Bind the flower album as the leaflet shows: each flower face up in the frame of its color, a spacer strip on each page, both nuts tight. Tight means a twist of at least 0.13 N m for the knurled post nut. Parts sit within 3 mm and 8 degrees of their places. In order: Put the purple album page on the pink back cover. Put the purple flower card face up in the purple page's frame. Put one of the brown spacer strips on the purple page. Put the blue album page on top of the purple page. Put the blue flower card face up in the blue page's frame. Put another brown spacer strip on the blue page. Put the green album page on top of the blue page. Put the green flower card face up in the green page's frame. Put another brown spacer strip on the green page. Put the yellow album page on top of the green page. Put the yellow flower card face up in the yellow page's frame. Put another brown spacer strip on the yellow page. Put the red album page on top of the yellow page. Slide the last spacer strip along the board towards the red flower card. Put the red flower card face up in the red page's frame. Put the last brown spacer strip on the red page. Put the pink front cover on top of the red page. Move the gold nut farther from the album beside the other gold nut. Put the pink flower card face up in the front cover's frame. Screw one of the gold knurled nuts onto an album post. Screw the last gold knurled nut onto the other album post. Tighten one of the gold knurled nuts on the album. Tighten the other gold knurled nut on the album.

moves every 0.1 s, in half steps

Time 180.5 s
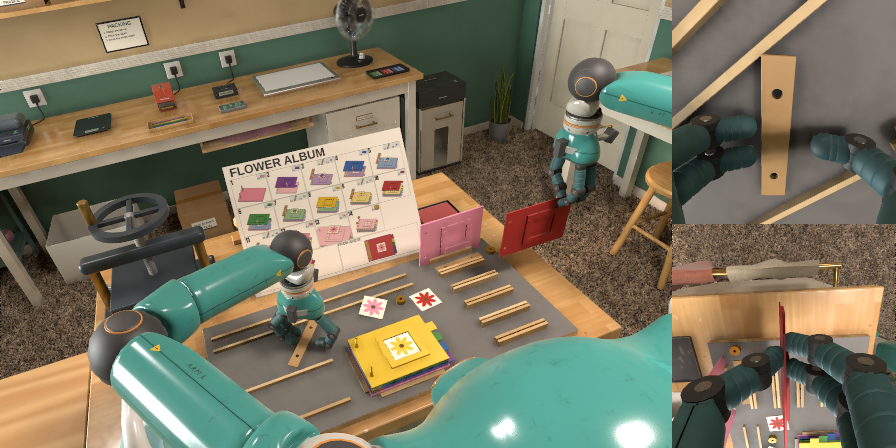C536 R597641448500600500535500406000t500493645i512507646m488506646e650596397 L465687408498600500594502465036t500527630i512474631m488474630e421614349

L504500498t500498500i500502500m500502500
L507502497t500498499
L507504497t500497500i500503500m500503500
Lt500499500i500501500m500501500
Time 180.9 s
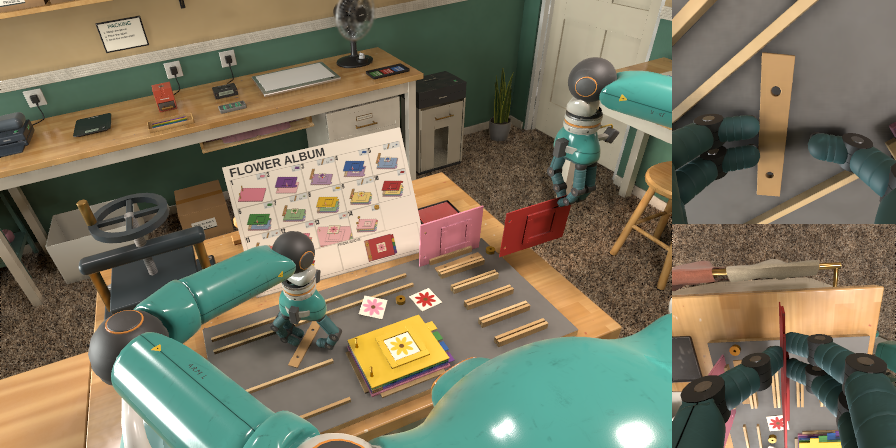C536 R597641448500600500535500406000t500493645i512507646m488506646e650596397 L466687407498600500594502465031t500525629i512476631m488476630e421614350

L500504500t500497499i500502499m500502499
L496504502t500497498i500503499m500503499
L496504502t500501500i500501500m500500501
L497504501t500499500i500502500m500501500
Lt500498500i500503500m500502500
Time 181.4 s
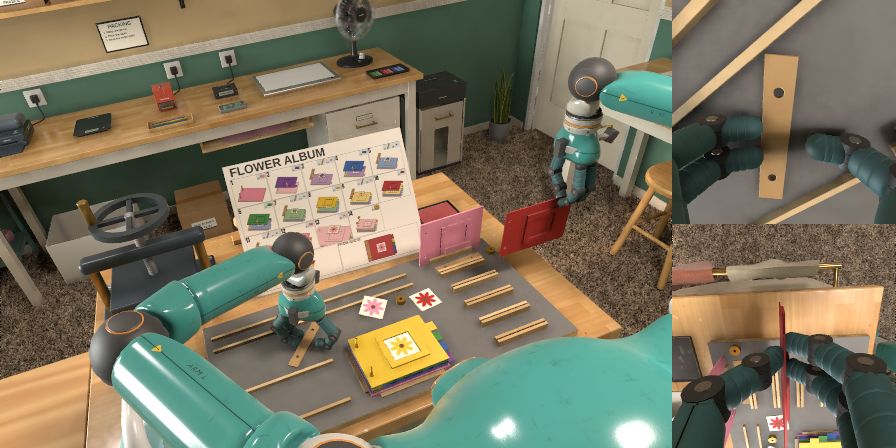C536 R597641448500600500535500406000t500493645i512507646m488506646e650596397 L465688407498600500594502465028t500523629i512478630m488479629e421615350

hold
Lt500497499m500502500
L500502500t500501501i500498501m500499502
L500502500m500498503
Lm500497503
Lm500497503
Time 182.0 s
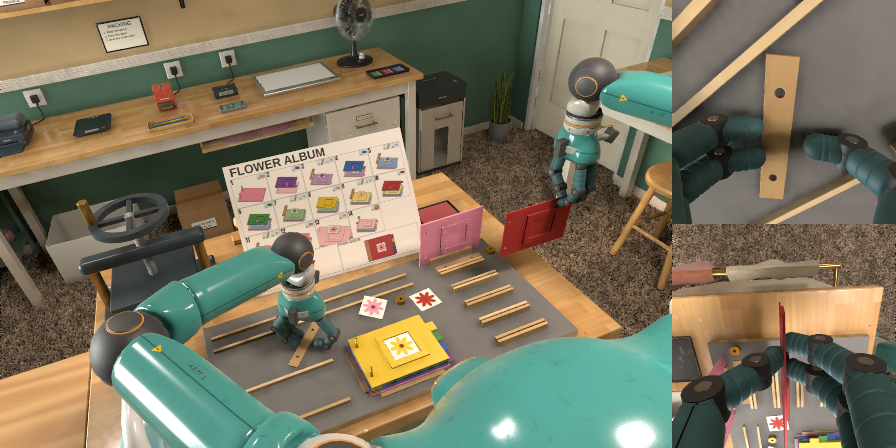C536 R597641448500600500535500406000t500493645i512507646m488506646e650596397 L465688407498600500594502465026t500522629i512478631m488480629e421615350

hold
Lm500496503
L497500501
L496500502m500496504
L492502502503504499500m500495504
Rm500477487 L492504502501506498500m500496503
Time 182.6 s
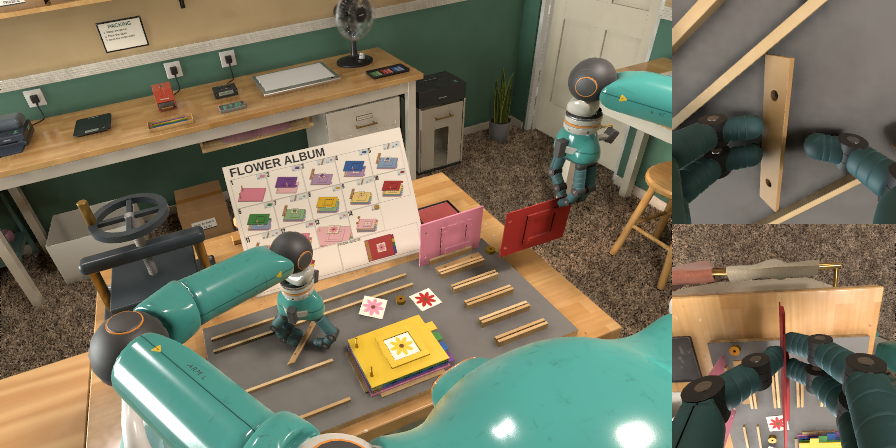C536 R597641448500600500535500406000t500493645i512507646m488506646e650596397 L465688408498600500594502465028t500522629i512478631m488478632e421615349

L493504503500504500500m500500499
Lm500500499
Lm500500499
L500502500
hold
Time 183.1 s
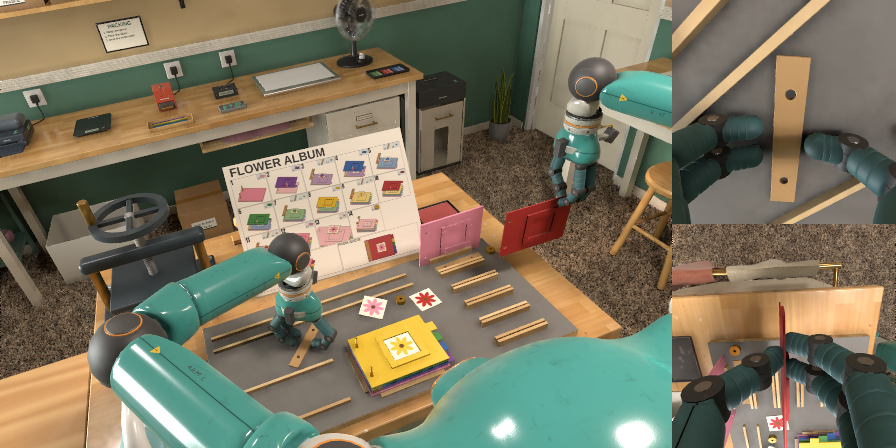C536 R597641448500600500535500406000t500493645i512507646m488506646e650596397 L464688408498600500593502462027t500522629i512478631m488478631e421615349

hold
Lt500494500i500507500m500507500
Lt500499500i500501500m500501500
Lt500498499i500502499m500502499
Lt500498499i500502499m500502499
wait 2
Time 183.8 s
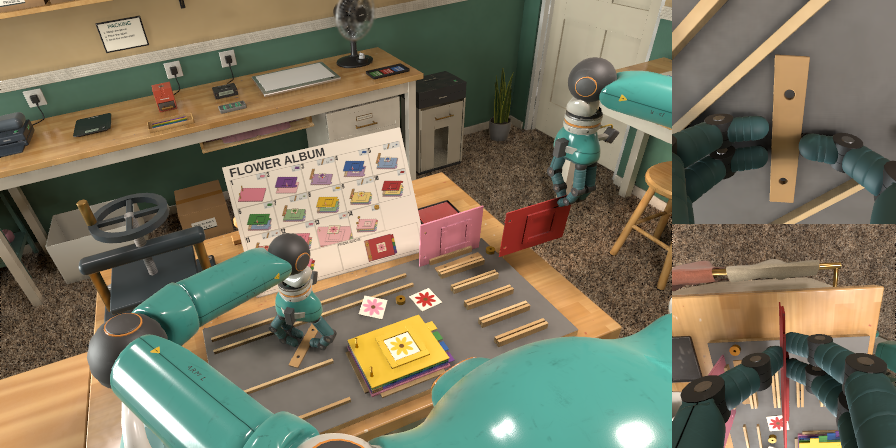C536 R597641448500600500535500406000t500493645i512507646m488506646e650596397 L464688408498600500593502462019t500518628i512483630m488483630e421615349

Lt500498500i500502500m500502500
hold
Lt500499501i500502501m500502501
Lt500502501i500504501m500504501
Lt500501500i500500501m500500501
Lt500499499i500501499m500501499
Lt500496499
Lt500497499i500501499m500501499
Lt500497499i500502499m500502499
Li500503499
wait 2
L500498500
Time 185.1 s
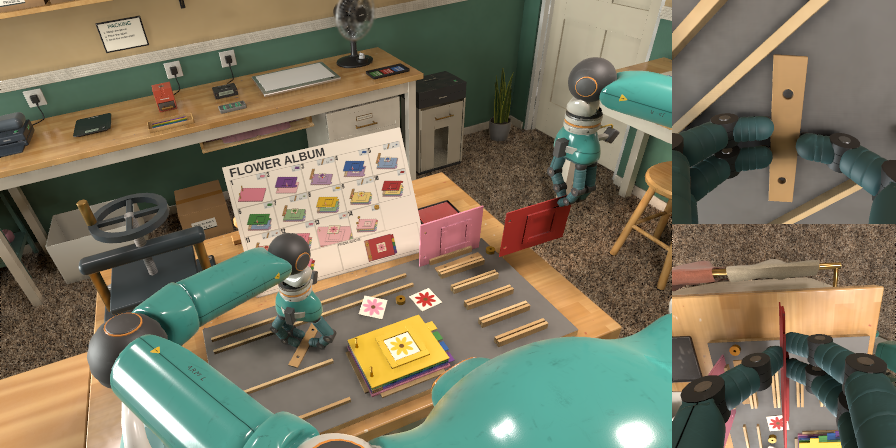C536 R597641448500600500535500406000t500493645i512507646m488506646e650596397 L464688408498600500593502462015t500517629i512485630m488485630e421615349

L500492500
L501484498t500497499
L507472497500496500500
L519452493501486498500
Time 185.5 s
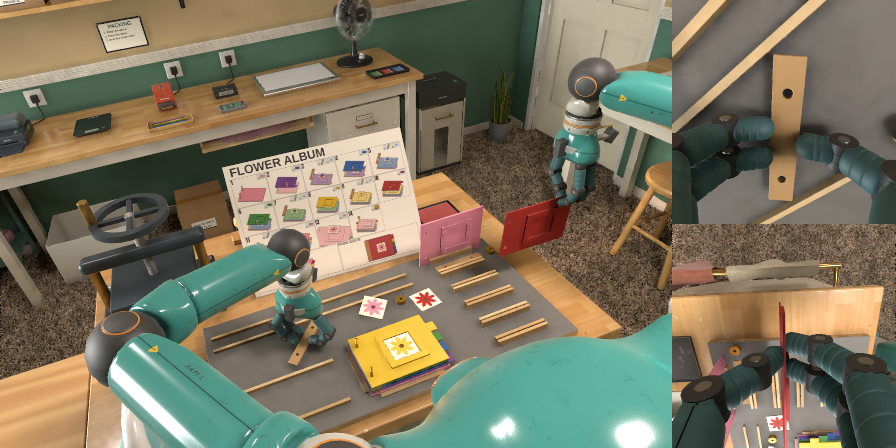C536 R597641448500600500535500406000t500493645i512507646m488506646e650596397 L464685408498600500593502463014t500517629i512485630m488485630e421613349

L533434488501478498500m500502500
L545432481499472497500
L552444476499466497500
L556468474499462497500
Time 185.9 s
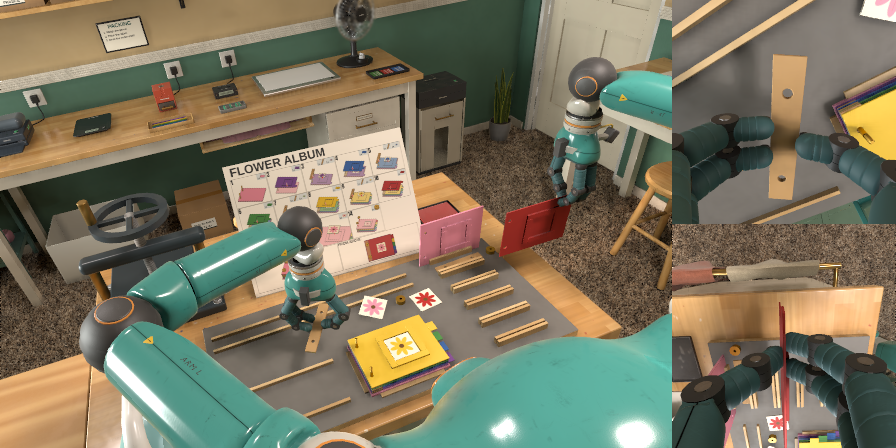C536 R597641448500600500535500406000t500493645i512507646m488506646e650596397 L473672404500600501599500483014t500516629i512485630m488485631e422607350

L558488475499462497500
L558500475499462497500
L556504474499460497500
L555510475498462496500
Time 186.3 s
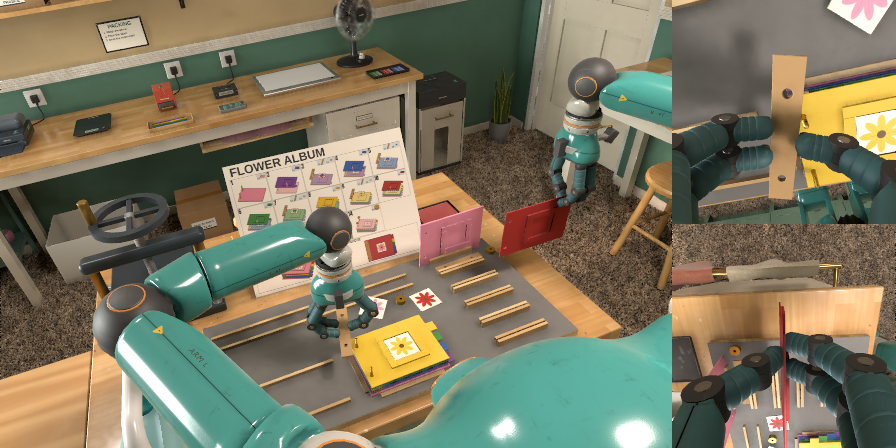C536 R597641448500600500535500406000t500493645i512507646m488506646e650596397 L486670398501600501599499512014t500516629i512485630m488485631e425606353

L552516476499464494500e518502520
L542518481499470497500
L529512487499480497500
L514506492499490497500
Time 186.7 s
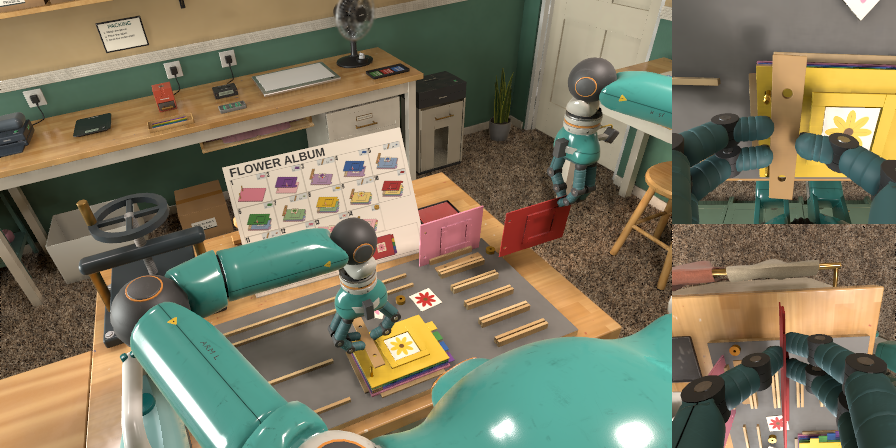C536 R597641448500600500535500406000t500493645i512507646m488506646e650596397 L495673394503600501594497533014t500516629i512485630m488485631e428607357

hold
L500500500500500500500
hold
hold
hold
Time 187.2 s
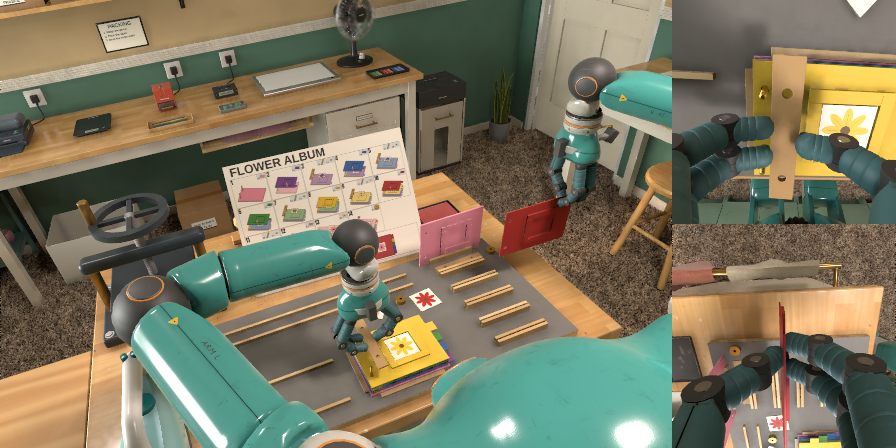C536 R597641448500600500535500406000t500493645i512507646m488506646e651596397 L495674394503600501594497534014t500516629i512485630m488485631e429607357

L494502494
L488504488
L485504486498500499500
L486504489
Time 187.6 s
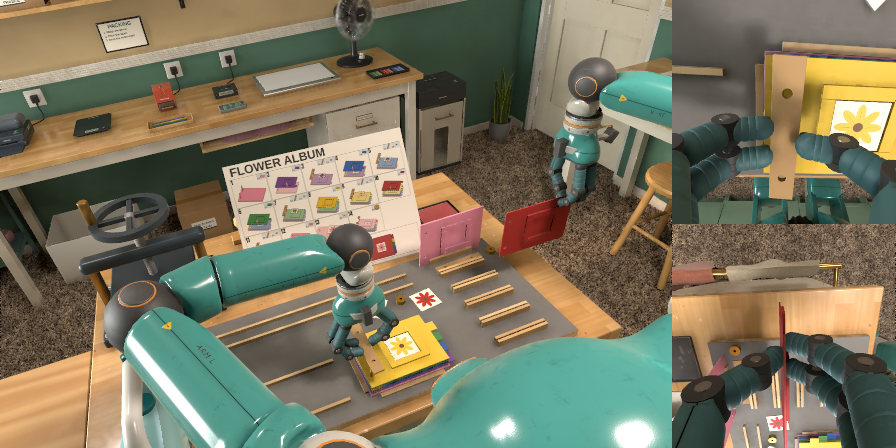C536 R597641448500600500535500406000t500493645i512507646m488506646e650596397 L493674391504600500594496534014t500516629i512485630m488485631e427607355

L491502492
L496502495
L499504497499500502500
L500506500
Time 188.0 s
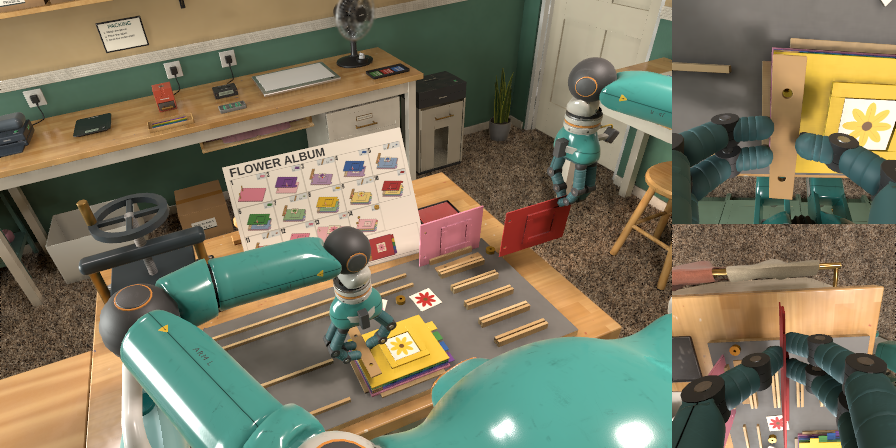C536 R597641448500600500535500406000t500493645i512507646m488506646e650596397 L492675391503600500594497534014t500516629i512485630m488485631e426607354

L500506500
L500508500
L500508500i500501500
L499510502
